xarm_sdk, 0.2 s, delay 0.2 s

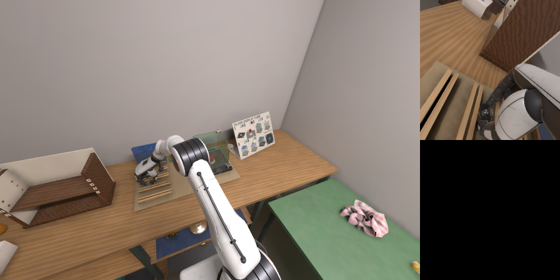R 700 298 32, 0 3 -100, 17 98 3, 18, tips 21 38 176, 22 90 177, 9 64 90, -14 59 80, -31 59 72. Base. Camera 24 127 791, 76 -28 -59, -35 -94 0
arm.set_servo_cartesian([699.7, 298.2, 31.9, 178.1, -0.1, 170.1])
arm.set_gripper_position(112)
arm.move_thumb(21.0, 37.7, 176.0)
arm.move_index(22.4, 89.9, 176.9)
arm.move_middle(9.3, 63.9, 89.6)
arm.move_ring(-14.0, 59.3, 80.0)
arm.move_little(-31.0, 59.4, 72.1)
base.move(0.0, 0.0, 0.0)

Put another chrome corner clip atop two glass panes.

arm.set_servo_cartesian([698.9, 297.9, 58.9, 178.1, -0.2, 170.0])
arm.set_gripper_position(18)
arm.move_thumb(22.0, 48.7, 173.0)
arm.move_index(23.4, 80.0, 174.0)
arm.move_middle(9.3, 63.7, 88.7)
arm.move_ring(-15.1, 61.1, 79.2)
arm.move_little(-30.5, 59.4, 71.9)
base.move(0.0, 0.1, 0.0)
